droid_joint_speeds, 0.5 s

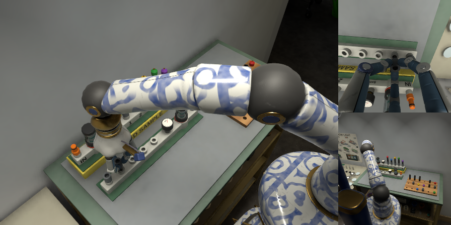R joints -50 48 -18 67 14 67 -38, 503 377 101, 0 0 -100, 33 94 1, 15, tips 0 -14 146, 13 8 146, -15 9 146. Torso joints 526. Base. Camera 123 524 770, 48 -42 -77, -66 -75 -1

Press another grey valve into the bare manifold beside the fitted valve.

[0.00, 0.01, 0.01, 0.04, 0.00, -0.05, -0.01, 1.00, 0.000, 0.002, -0.002, -0.004, -0.002, -0.004, 0.004, -0.002, -0.004, 0.000, 0.000, 0.000, 0.000]
